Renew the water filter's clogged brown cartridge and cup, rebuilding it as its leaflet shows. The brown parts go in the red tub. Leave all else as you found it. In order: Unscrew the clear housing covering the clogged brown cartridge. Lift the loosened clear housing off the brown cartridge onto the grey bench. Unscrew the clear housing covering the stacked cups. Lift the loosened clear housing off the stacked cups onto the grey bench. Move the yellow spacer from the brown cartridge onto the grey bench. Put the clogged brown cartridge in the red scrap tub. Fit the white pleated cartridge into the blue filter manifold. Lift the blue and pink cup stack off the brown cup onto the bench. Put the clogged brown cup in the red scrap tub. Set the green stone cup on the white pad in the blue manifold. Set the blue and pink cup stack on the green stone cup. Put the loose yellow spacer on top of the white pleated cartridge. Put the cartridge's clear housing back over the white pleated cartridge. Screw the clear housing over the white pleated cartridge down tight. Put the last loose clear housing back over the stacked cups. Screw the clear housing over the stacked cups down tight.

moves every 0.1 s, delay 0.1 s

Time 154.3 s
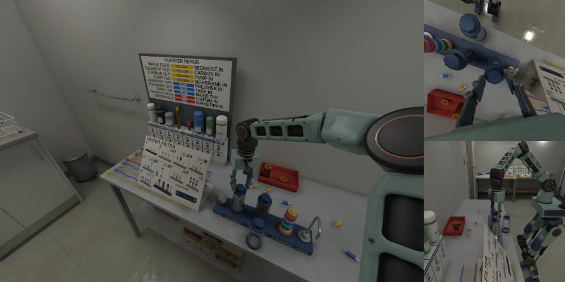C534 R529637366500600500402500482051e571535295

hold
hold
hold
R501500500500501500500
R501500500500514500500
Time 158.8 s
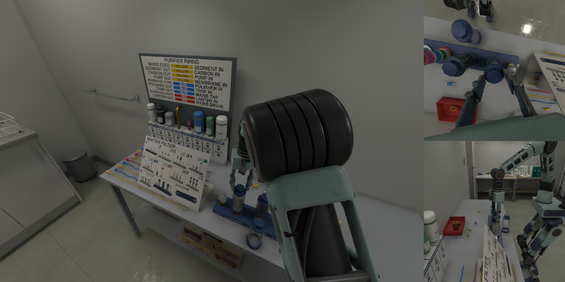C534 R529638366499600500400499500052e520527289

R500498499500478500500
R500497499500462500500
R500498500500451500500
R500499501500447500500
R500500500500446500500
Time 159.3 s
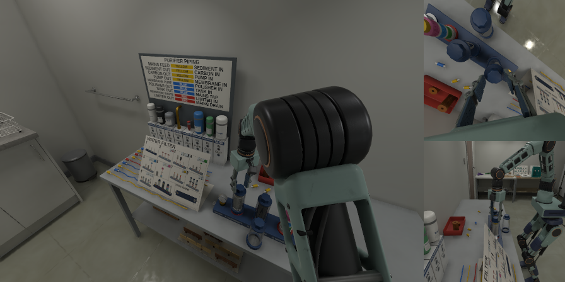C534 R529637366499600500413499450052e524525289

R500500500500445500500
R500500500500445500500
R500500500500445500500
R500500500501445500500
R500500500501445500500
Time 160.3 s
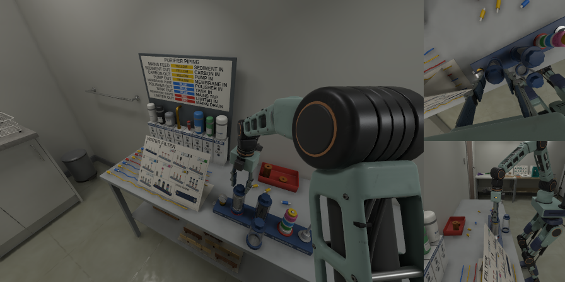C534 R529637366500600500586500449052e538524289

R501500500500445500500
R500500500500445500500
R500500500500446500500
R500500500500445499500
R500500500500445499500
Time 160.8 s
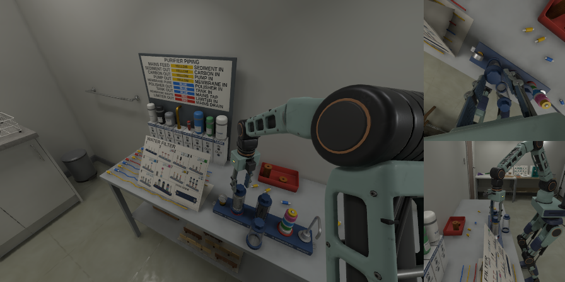C534 R529637366499600500588501547052e546525290

R500500500500446500500
R500501500500445500500
R500501500500445500500
R499500500500446500500
R500500500500445500500
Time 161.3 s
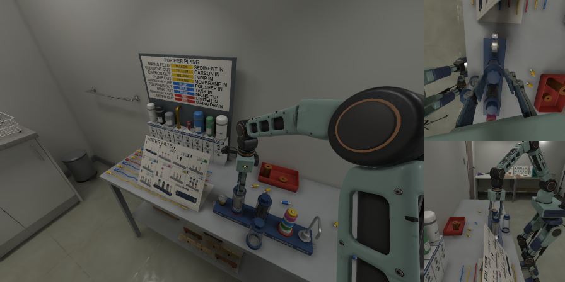C534 R529637366499600500503500600052e553527291

R500500500500446500500
R500500500500446500500
R500501500500445500500
R500501500500445500500
R500501500500447500500
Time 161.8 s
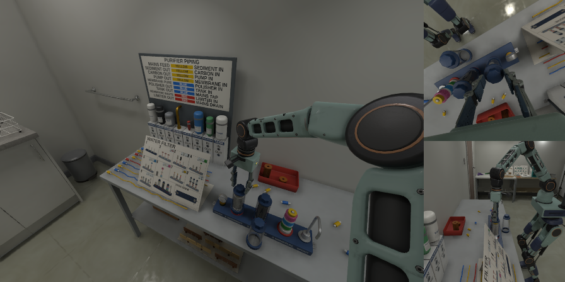C534 R529637366499600500415500553052e561530293

R500502500500453500500
R500503500500464500500
R500502500501482500500
R500501499500495500500
hold
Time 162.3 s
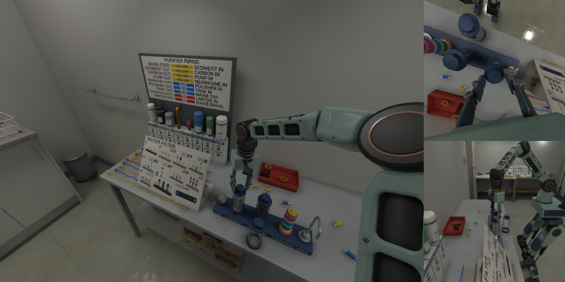C534 R529638366499600500402499482052e567533294

hold
R500500500500500500474
hold
hold
hold
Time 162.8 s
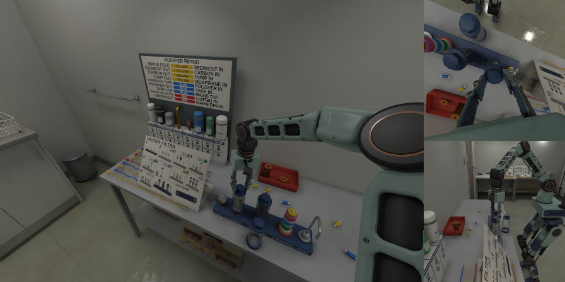C534 R529638366500600500402500482042e567533295

hold
hold
R501500500500507500500
R501500500500524500500
R501500500500540500500
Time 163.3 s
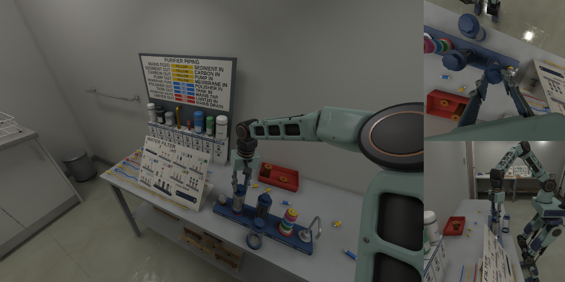C534 R529638366499600500401499486036e567533294

R500500500500550500500
R500500500500555500500
R500500501500557500500
R500500501500557500500
R500500501500557500500
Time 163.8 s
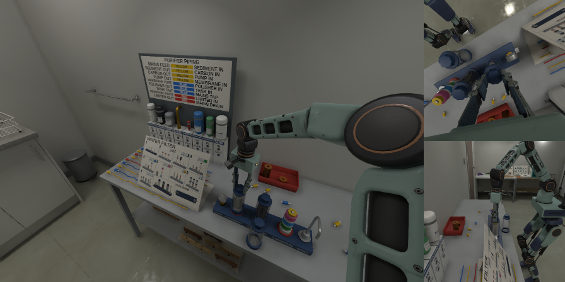C534 R529638366499600500429500570036e559529293

R500500501500557500500
R500500501500557500500
R499500501500557500500
R499500502500557500500
R499500502500557500500
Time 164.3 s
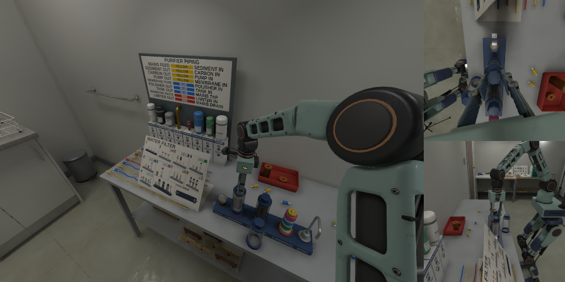C534 R529638366499600500528500596036e551526291

R499500502500557500500
R500500502500557500500
R500500503500557500500
R500500503500557501500
R500500503500558501500
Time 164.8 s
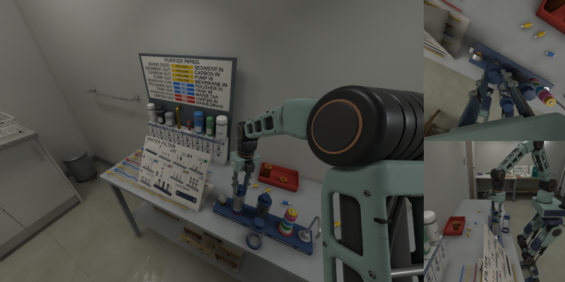C534 R529638366500600500598500521036e543525291

R500500503500557501500
R501500503501556501500
R501500503501557500500
R501500503501557500500
R501500502501558500500
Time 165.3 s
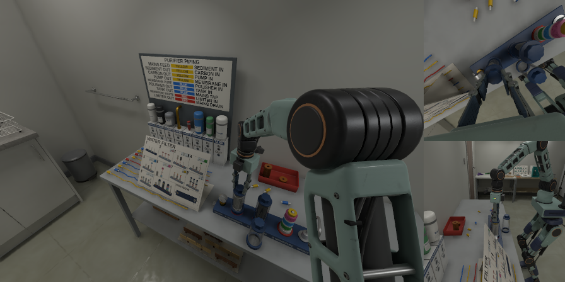C534 R529639366499600499565500424036e536525290

R501500502501557500500
R501499502501556500500
R501499502500556500500
R501499502500555499500
R501499501500550499500
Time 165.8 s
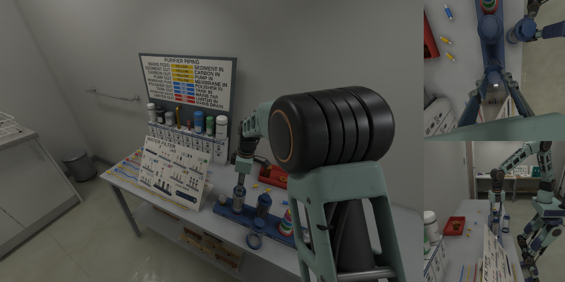C534 R529639366499600500463499407036e528525289

R501499501500541500500
R501499501500531500500
R501499501500523500500
R500499501500517500500
R500499501500512500500
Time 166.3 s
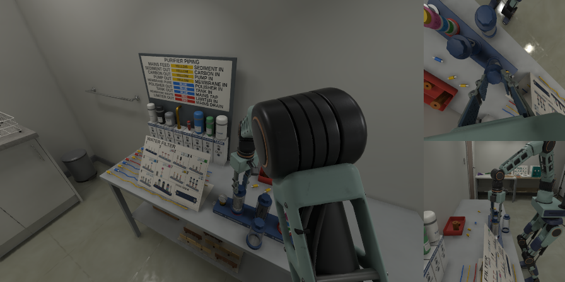C534 R529639366499600500411499454036e523526289

hold
hold
R500499501500502500515
hold
hold
hold
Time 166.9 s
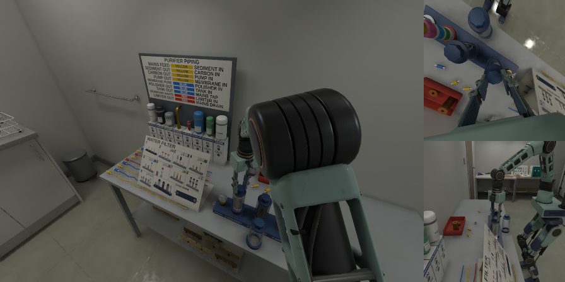C534 R529639366499600500407499462036e522526289

hold
hold
hold
hold
R500500499
R501490499500499500500
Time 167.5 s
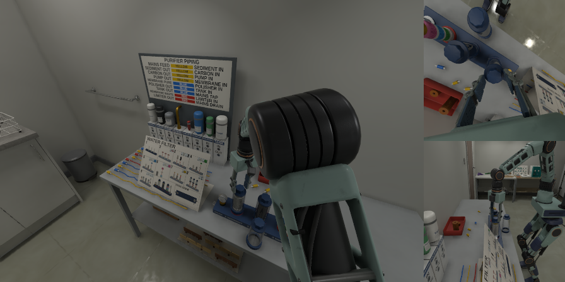C534 R529639366499600500407499464051e522526289

R501478498500497500507
R504474490500482500500
R507478480500463500500
R510486475500452500500
R511495474500449500500
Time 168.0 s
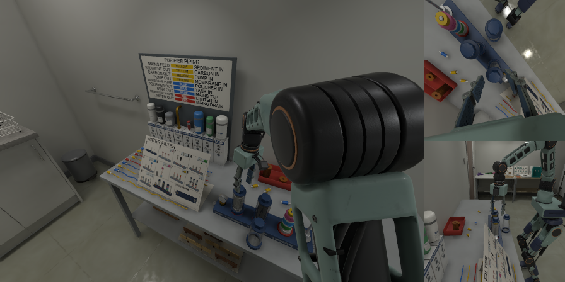C534 R531628360499600500427500432058e526521282

R511500474500448499500
R511500474499448499500
R511500473499448500500
R511500473499448500500
R510500473500448500500
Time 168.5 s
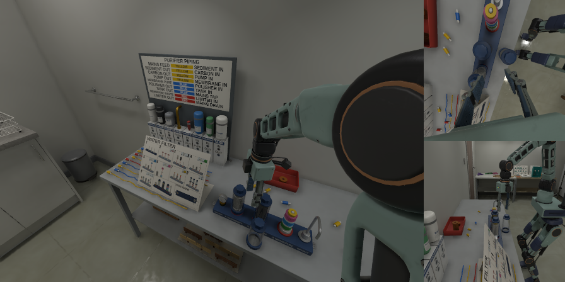C534 R538628345499600500517500402058e535514270

R510501474500449499500
R510510475500451499500
R510520477499455500500
R506523486499471500500
R502522495500488500500
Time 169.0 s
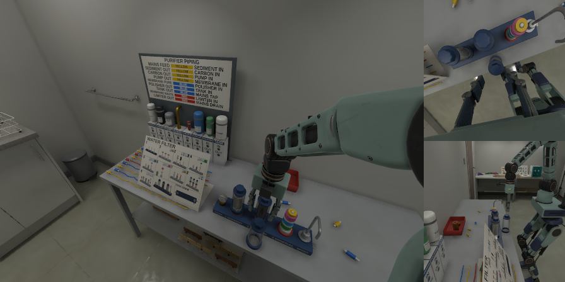C534 R543633332499600500588501452058e540511261

R500515499
R500507500
R500502500
hold
hold
hold
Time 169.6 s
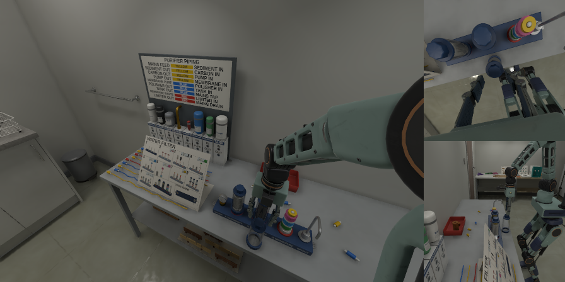C534 R543639332499600500590501456058e540512265

hold
R500510501
R500520502
R500523501
R501518500500500500463
R501511499
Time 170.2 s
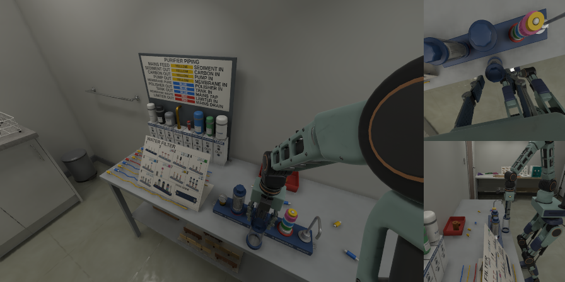C534 R543646332499600500590501456058e540514269

R500504500
hold
hold
hold
R500497500
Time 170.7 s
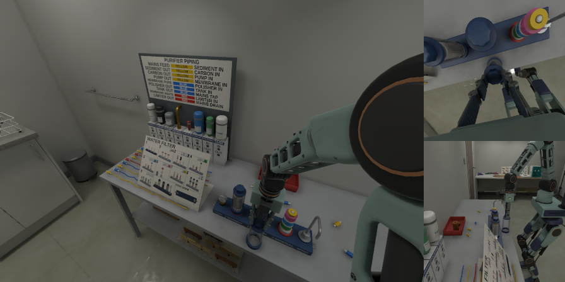C534 R543648332499600500590501456037e540514272

R500487500
R500474500
R500463500
R500457500
R500455500
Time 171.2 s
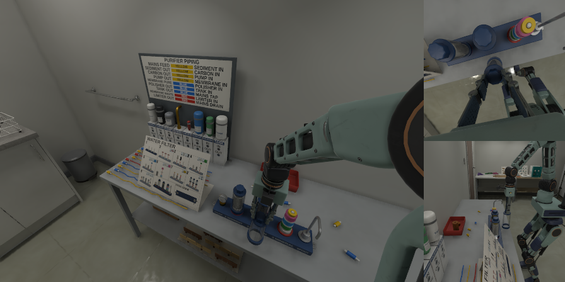C534 R543636332499600501590501456037e540512264

R500455499499499500500
R501455500499498500500
R503455501500494500500
R509457502500481500500
R515460504500467499500
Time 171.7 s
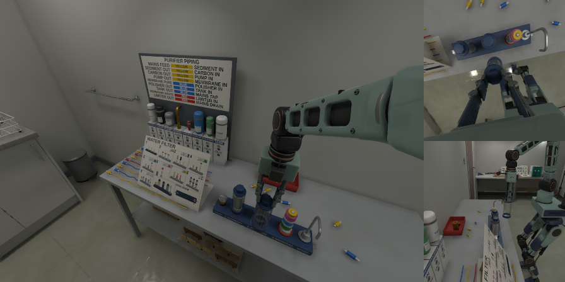C534 R544611332499600500593501464037e541509251

R519469506500458499500
R521478506500452500500
R522485506500450500500
R523489506500449499500
R522492506500448499500
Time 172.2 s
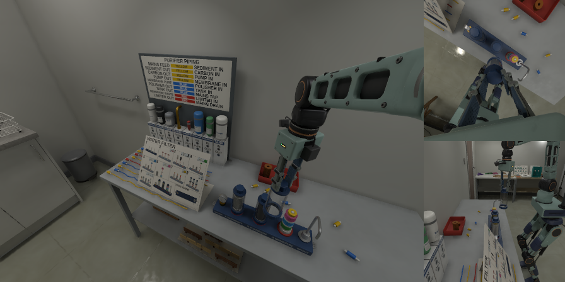C534 R555597335499600500589501546037e542508250

R523494507500448499500
R523495506500448499500
R523495506501447500500
R523495506501447500500
R523496506500447499500
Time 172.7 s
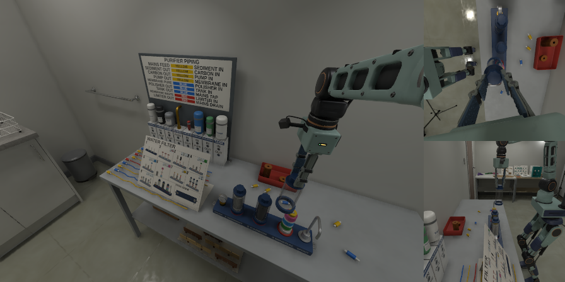C534 R567594339499600500511500599037e545509255

R520499506500446499500
R517502506501447500500
R514506504501447500500
R510510502501450499500
R505512501500466499500e508501502
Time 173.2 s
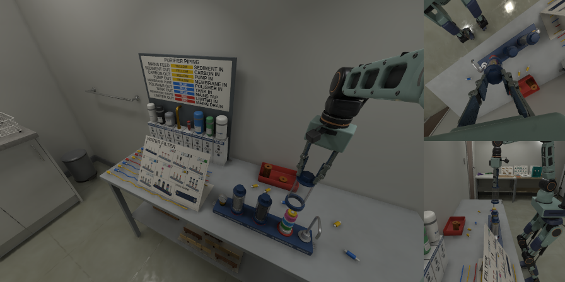C534 R577595342499600500422499562037e548511260

R502509500500484500500e514501499
R501508500500492500500e519501496
R501507500500493500500e520502495
R500507500500492500500e521502496
R499507500500492501500e521503496
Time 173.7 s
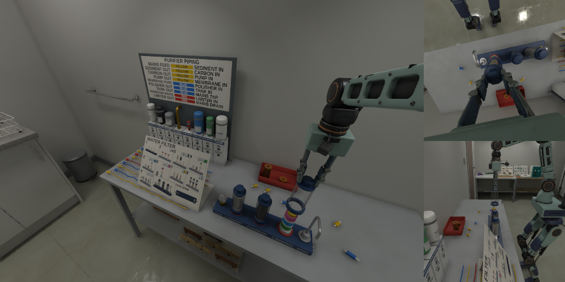C534 R578600342500600500407500537037e556511259

R500507500500493501500e520504496
R500507500500493500500e519505497
R500510501501494500500e516504498
R500516500e511503501
R499517500
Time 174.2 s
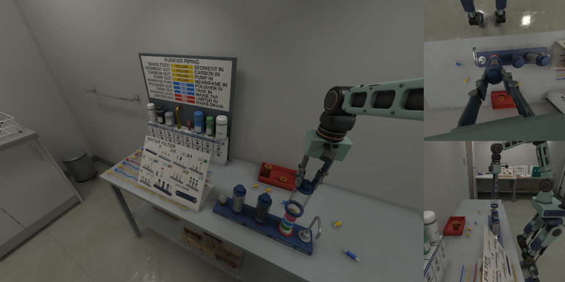C534 R578605342500600500403500525037e566513257

R499510500
R500503500
hold
hold
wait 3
R502501500
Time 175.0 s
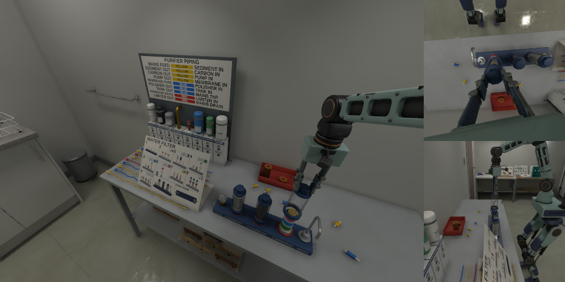C534 R578609342499600500403499525037e568514258

R503503500499500500500
R503505500
R501505500500500500500
R500505500
R500505500
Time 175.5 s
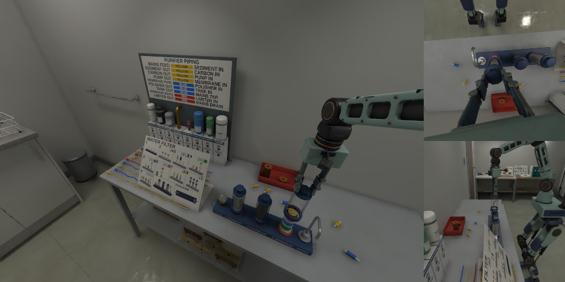C534 R579612342499600500403499525037e569515259

hold
hold
hold
R500508500
R500517500
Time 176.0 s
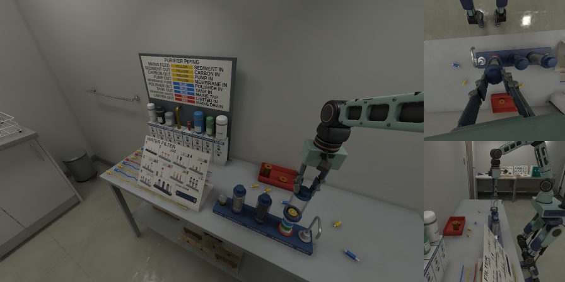C534 R579613342500600500403500525037e569515259

R500522500
R499522500
R500523500
R500523500
R500523500
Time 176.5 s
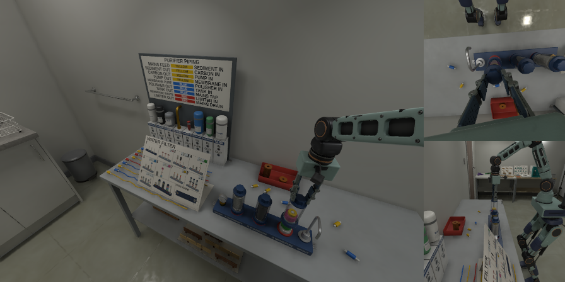C534 R579625342499600500403500525037e573517262

R500522499
R500518500
R500514500
R500510500
R500508500
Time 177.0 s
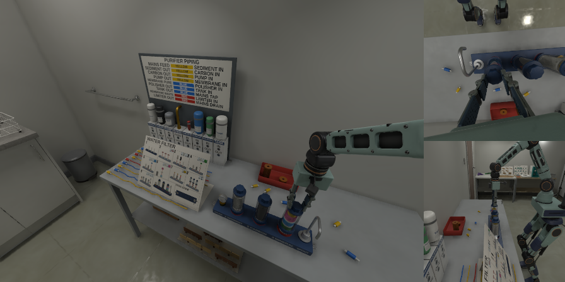C534 R579636342499600500403499525037e577520266

hold
hold
R502502499500517500500
R501502499500536500500
R501502499500547500500
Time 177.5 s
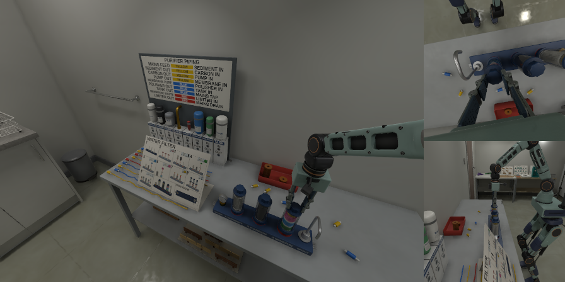C534 R579637342499600500409500542037e577520267

R501502499500552500500
R501502499500555500500
R501501500500556500500
R500501500500556500500
R500501500500556500500
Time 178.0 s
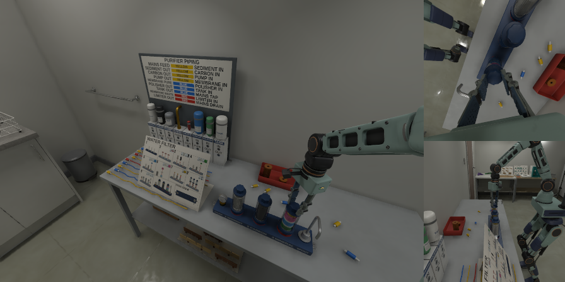C534 R579637342500600500485500599037e569518269

R500501500500556500500
R500501500500555500500
R500501501500555500500
R501501501500554500500
R501501501500555500500
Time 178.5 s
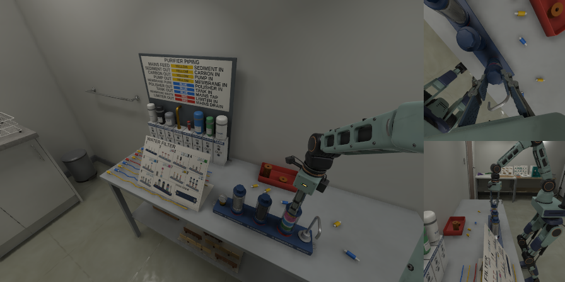C534 R579637342500600500578500562037e563517271

R501501501500555500500
R501501501500555500500
R501501501500554500500
R501501501500555500500
R501500501500555500500
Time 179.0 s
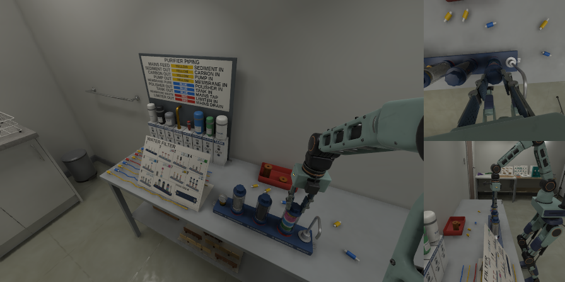C534 R579637342500600499593500464037e558517273

R502500501501555500500
R502500501501555500500
R502500501500556500500
R502500501500555500500
R502500501501555500500
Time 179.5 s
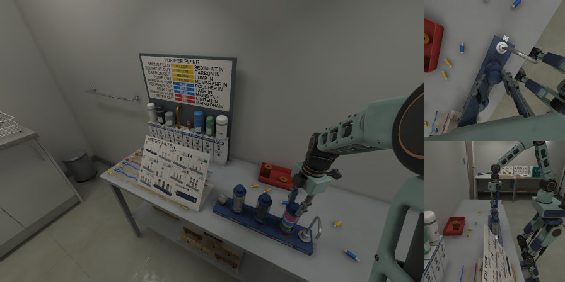C534 R578637342499600499516500401037e554517275

R502500500500555499500
R502500500500555499500
R502500500500555500500
R502500500500555500500
R502500500500554500500
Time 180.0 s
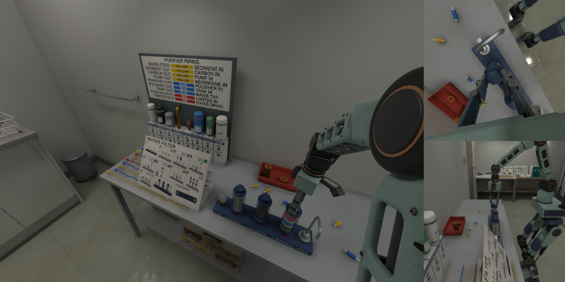C534 R579637342499600500423499437037e549517277

R501500500500554500500
R501500500500554500500
R501500500500550500500
R501500500500541500500
R501499500500524500500
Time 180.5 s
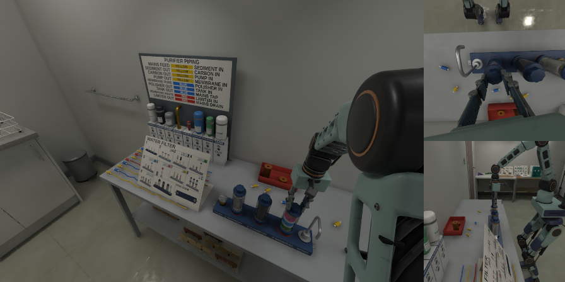C534 R579638342500600500404500529037e544518279

hold
hold
hold
R500500500500500500515
hold
hold
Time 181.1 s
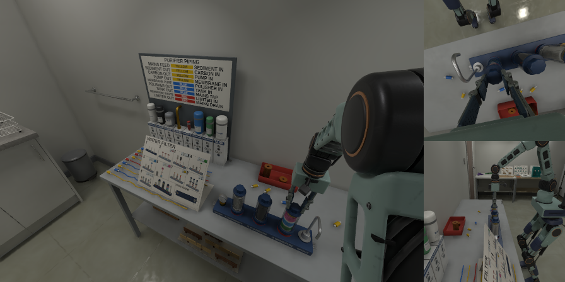C534 R579638342500600500409500542038e542518279

hold
R500499499499491500500
R500497499499474500500
R500497500500459500500
R500498500500450500500
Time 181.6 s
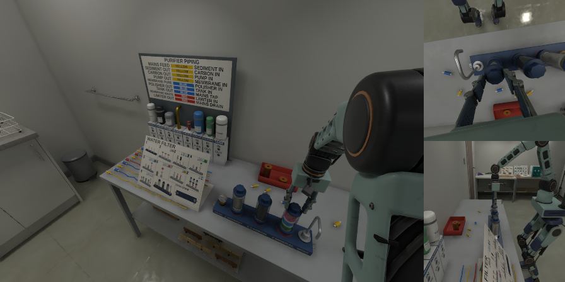C534 R579637342500600499403500525052e543518279

R500500500500447500500
R500500501500446500500
R501500500500445500500
R500500500500445500500
R500500500500445500500
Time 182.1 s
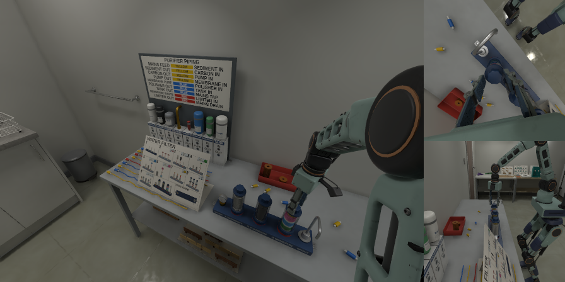C534 R579637342500600500426500432052e548517276

R500500500500445500500
R500500500500446500500
R500500500500445500500
R500500500500445500500
R500500500500445500500
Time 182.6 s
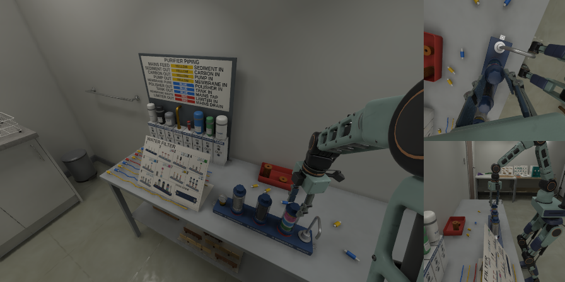C534 R579637342500600500521500402052e552516274

R500500500500446500500
R500500500499445500500
R500500499499445500500
R500500500500445500500
R500500500500445500500
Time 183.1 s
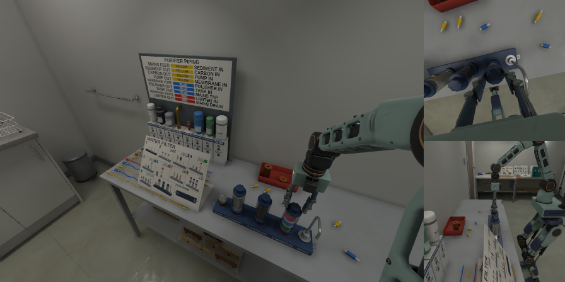C534 R579637342500600500595500469052e557517273

R500500500500445500500
R500500500500445500500
R500500500500445500500
R500501500500445500500
R500501500500446500500
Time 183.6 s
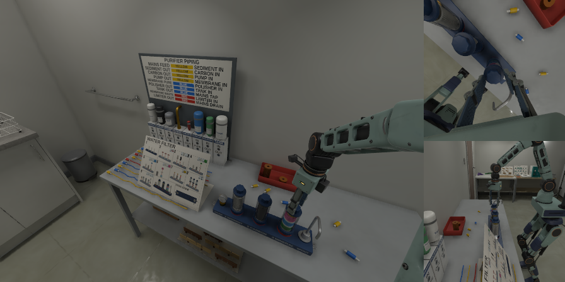C534 R579636342500600500574500567052e562517271

R500500500500445500500
R500499500500446500500
R500500500500445500500
R500501500500445500500
R501500500500445500500e516504495
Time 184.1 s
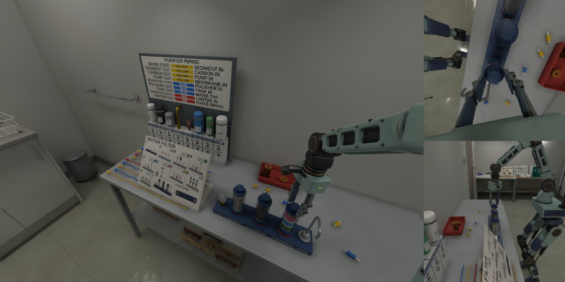C534 R579636342499600500480500598052e567518270

R501500500500446500500
R500501499500449500500
R499503500500454500500
R500503500500467500500
R501502500500485500500
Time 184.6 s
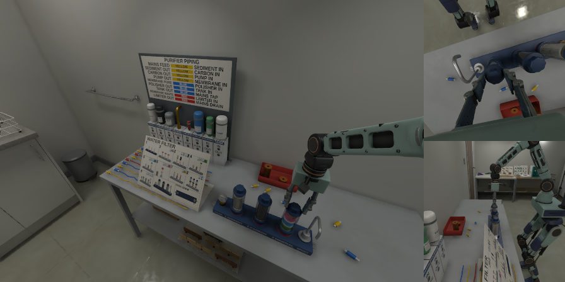C534 R579637342500600500407500538052e575520268

hold
hold
R500500500500500500473
hold
hold
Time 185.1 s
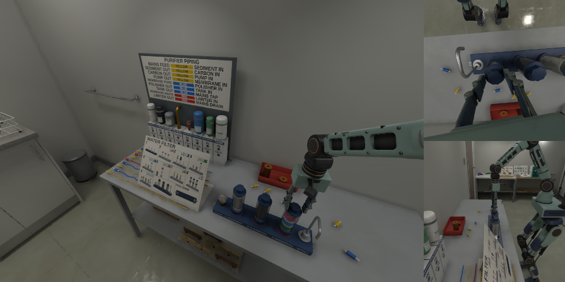C534 R579637342500600500403500525049e576521268

hold
hold
hold
R501500500500503500500
R501500500500518500500
